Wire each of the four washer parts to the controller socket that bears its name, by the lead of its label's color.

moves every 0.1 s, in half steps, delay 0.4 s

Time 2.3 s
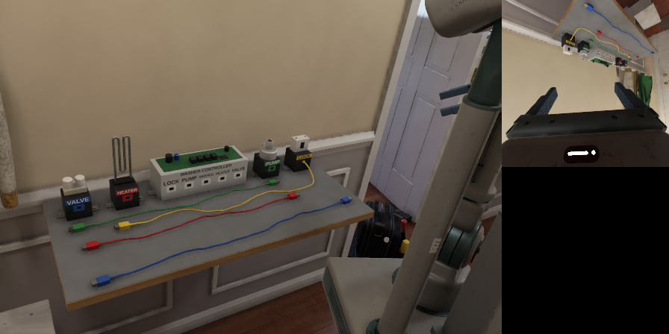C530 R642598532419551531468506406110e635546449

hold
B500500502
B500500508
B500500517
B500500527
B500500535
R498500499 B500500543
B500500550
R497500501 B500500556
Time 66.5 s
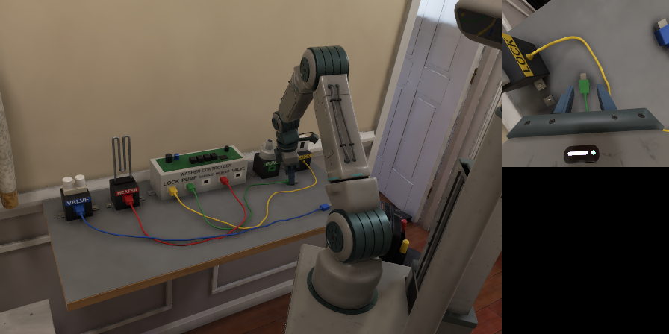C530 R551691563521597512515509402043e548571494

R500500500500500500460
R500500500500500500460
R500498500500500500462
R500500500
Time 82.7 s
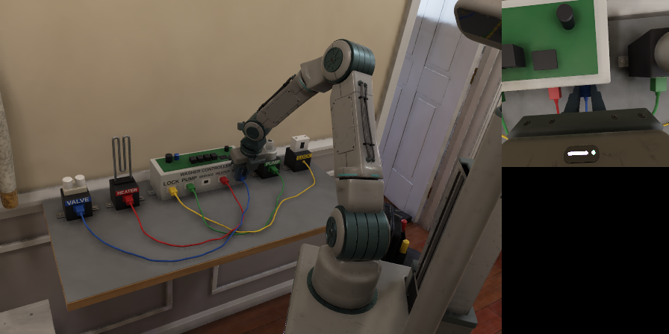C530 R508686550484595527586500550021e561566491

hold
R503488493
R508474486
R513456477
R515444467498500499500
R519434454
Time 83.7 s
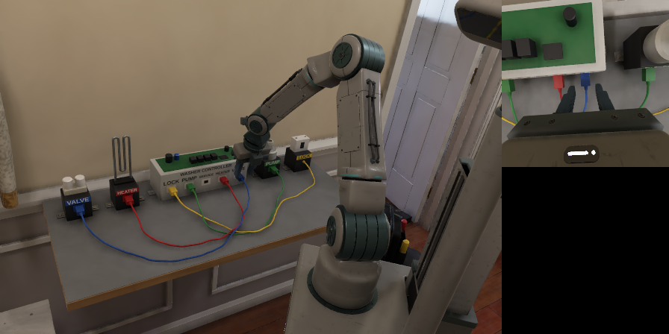C530 R511676544484595527586500550038e566558481

R519448447
R514462460
R508474473
R504486486
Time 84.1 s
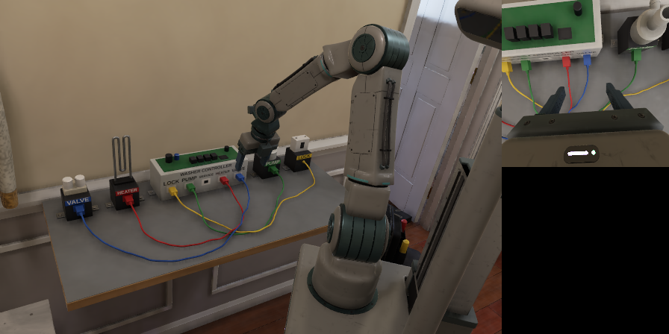C530 R515661531485595526586500550097e571549463

hold
hold
hold
hold
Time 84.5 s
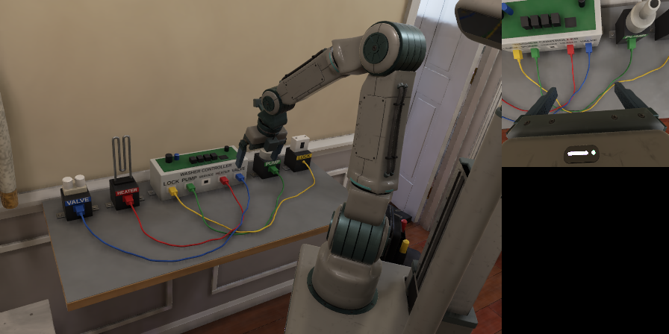C530 R518654524485595526586500550110e571546453

hold
hold
hold
hold
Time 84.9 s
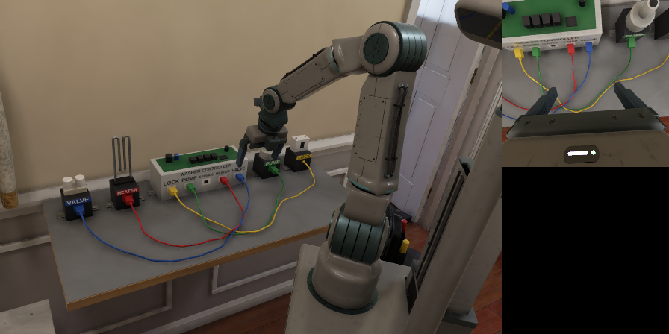C530 R518653524485595526586500550110e571546451

hold
hold
hold
hold
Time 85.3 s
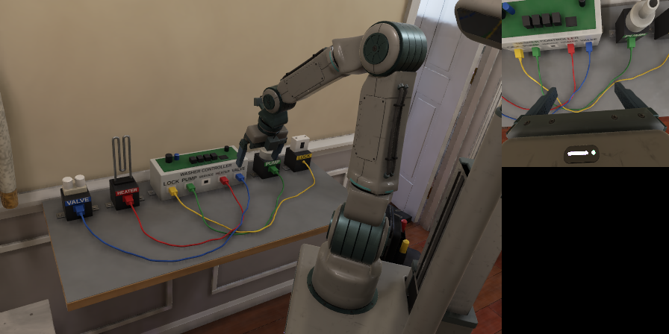C530 R518653524485595526586500550110e571546451

hold
hold
hold
hold
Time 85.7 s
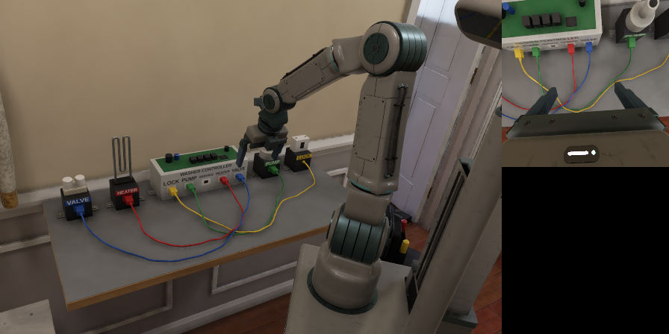C530 R518653524485595526586500550110e571546451

done
